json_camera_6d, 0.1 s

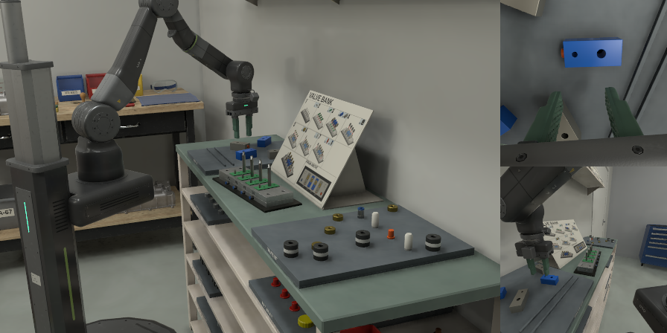R -26 -119 2029, 3 96 27, -79 19 -58, 44. Base. Camera 548, -3 -96 -28
{"arm": {"position": [-0.026, -0.119, 2.029], "rotation": [0.607, 0.196, -0.770, -0.794, 0.188, -0.578], "gripper": 0.044}, "base": [0.000, 0.000, 0.000]}

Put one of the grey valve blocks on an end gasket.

{"arm": {"position": [-0.034, -0.125, 2.078], "rotation": [0.753, 0.163, -0.637, -0.657, 0.224, -0.720], "gripper": 0.044}, "base": [0.000, 0.000, 0.000]}
